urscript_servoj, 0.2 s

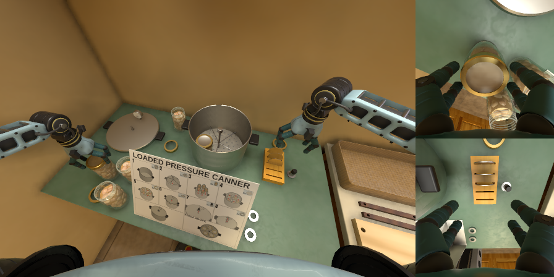R joints 77 69 -81 108 -95 88 -35, 450 -313 224, 0 0 -100, -28 -96 0, 79, tips 18 -47 131, 19 47 131, -19 47 131, -19 -47 131. L joints 91 79 -114 92 -90 67 -62, 430 462 131, -1 0 -100, 26 -96 0, 75, tips 19 45 131, 19 -46 131, -19 -46 131, -19 46 131. Torso joints 752. Base. Head 0 53. Camera 127 1 683, 60 0 -80, 0 -100 0
servoj([1.3489, 1.2014, -1.4208, 1.8828, -1.6658, 1.5426, -0.6138]) # right
rq_move(76) # right
set_thumb([0.018, -0.047, 0.131]) # right
set_index([0.019, 0.047, 0.131]) # right
set_middle([-0.019, 0.047, 0.131]) # right
set_ring([-0.019, -0.047, 0.131]) # right
servoj([1.5962, 1.3727, -1.9923, 1.6039, -1.5737, 1.1760, -1.0745]) # left
rq_move(84) # left
set_thumb([0.019, 0.045, 0.131]) # left
set_index([0.019, -0.046, 0.131]) # left
set_middle([-0.019, -0.046, 0.131]) # left
set_ring([-0.019, 0.046, 0.131]) # left
set_torso([0.752])
set_base([0.000, 0.000, 0.0000])
set_head([0.0008, 0.9243])

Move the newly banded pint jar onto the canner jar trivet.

servoj([1.3496, 1.2014, -1.4205, 1.8830, -1.6653, 1.5434, -0.6137]) # right
rq_move(74) # right
set_thumb([0.018, -0.048, 0.131]) # right
set_index([0.019, 0.048, 0.131]) # right
servoj([1.6567, 1.3691, -2.0608, 1.6058, -1.5638, 1.1654, -0.5189]) # left
rq_move(83) # left
set_index([0.019, -0.047, 0.131]) # left
set_base([0.000, 0.000, -0.0004])
set_head([-0.0010, 0.9243])
